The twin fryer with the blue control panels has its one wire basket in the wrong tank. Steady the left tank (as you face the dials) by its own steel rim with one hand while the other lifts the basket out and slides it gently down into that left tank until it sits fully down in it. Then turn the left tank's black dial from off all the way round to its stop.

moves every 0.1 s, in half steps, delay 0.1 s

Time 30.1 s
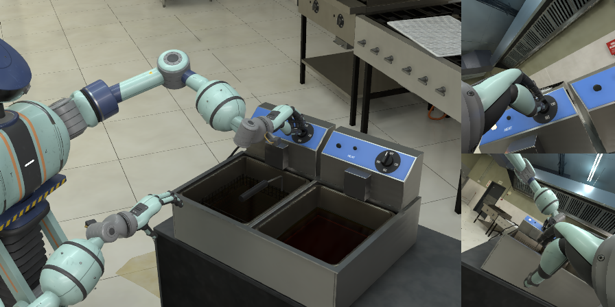C528 R449743617544574550549433556088t515495624i521598626m504598626r487598622e372741512 L544716689556570545462570439003t518461623i522441625m505445626r487449621e450674711

Lt499501500i499499500m500499500
Lm500499500r500498500
Lt500501500i500499500m500498500r500497500
Lt499505500i500495500m500493500r500493500
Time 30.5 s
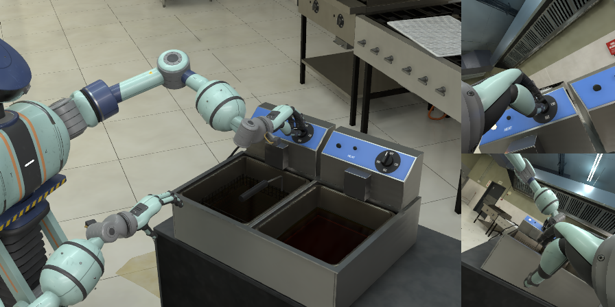C528 R449743617544574551549433556088t515495624i521598626m504598626r487598622e372741512 L544716689556570545462570439008t517463624i521439626m504443626r487448621e449674711

Lt498510500i500491499m500488499r500491500
Lt498508500i500494499r500490500
Li500498500m500495499r500492500
Li500502501m500501500
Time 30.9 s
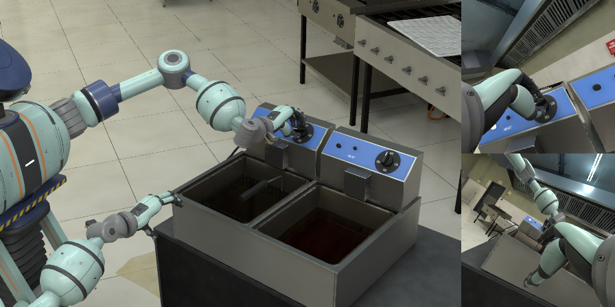C528 R449743617544574550549433556088t515495624i521598626m504598626r487598622e372741512 L544716689556570545462570439025t515472624i521431625m504432625r487438621e449674711

Lt500502500i500500501m500501500r500495500
L488484495t500506501i500496500m500496500r500493500
L477468483t500509501i500492500m500492500r500490500
L467448472t500511500i500490499m500490500r500489500
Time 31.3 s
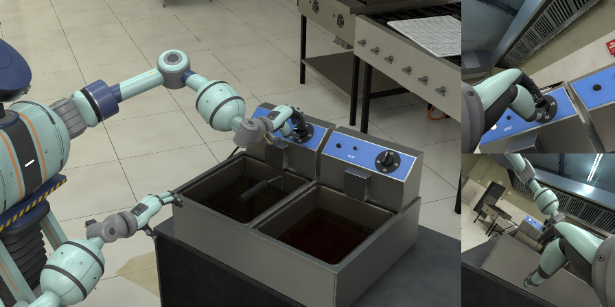C528 R449743617544574550549433556088t515495624i521598626m504598626r487598622e372741512 L543715688556570545462570439030t515475624i521430626m504431625r487430621e449673712

L462434462t500509500i500492500m500492500r500491500
L464436462r500495500
L472448469i500498500
L483470485
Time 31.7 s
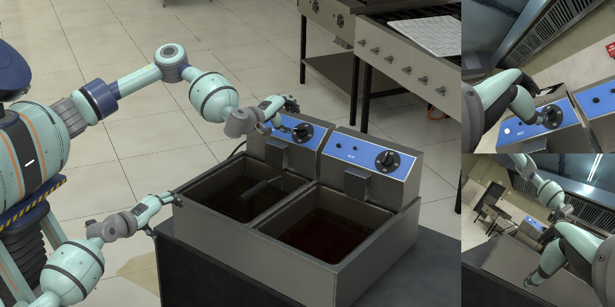C528 R449743617544574551549433556088t515495624i521598626m504598626r487598622e372741512 L537704681556570545462570439049t515485624i521421626m504422625r487421621e448669711

L492488496500500500500
L496498502
hold
hold
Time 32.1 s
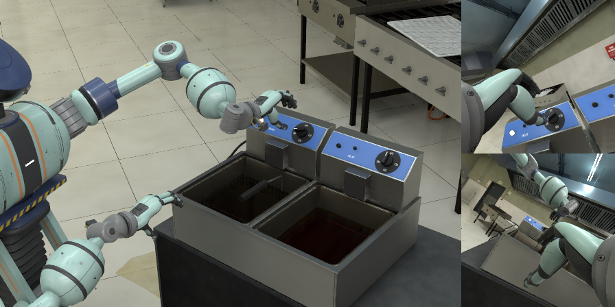C528 R449743617544574550549433556088t515495624i521598626m504598626r487598622e372741512 L535700679556570545462570439050t515486624i521421625m504421625r487420621e448667710

hold
hold
hold
hold
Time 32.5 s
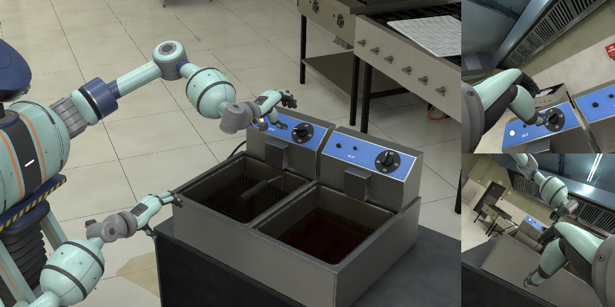C528 R449743617544574550549433556088t515495624i521598626m504598626r487598622e372741512 L535700679556570545462570439050t515486624i521421625m504421625r487420621e448667710

hold
hold
hold
hold
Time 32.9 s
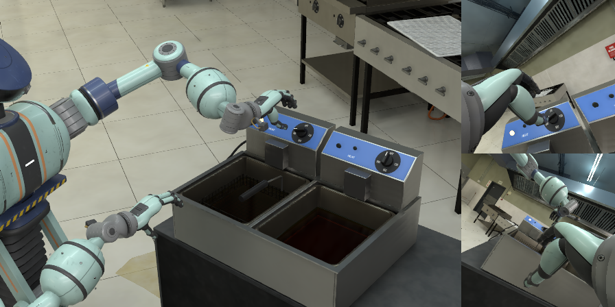C528 R449743617544574550549433556088t515495624i521598626m504598626r487598622e372741512 L535700679556570545462570439050t515486624i521421625m504421625r487420621e448667710

hold
hold
hold
hold
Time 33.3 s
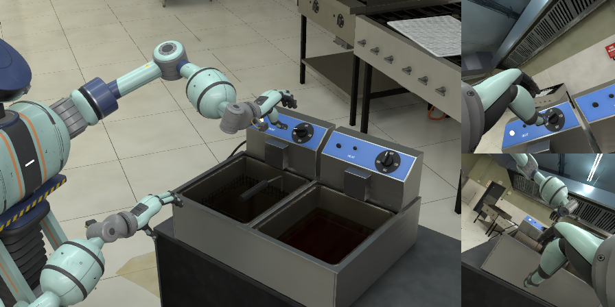C528 R449743617544574550549433556088t515495624i521598626m504598626r487598622e372741512 L535700679556570545462570439050t515486624i521421625m504421625r487420621e448667710

done
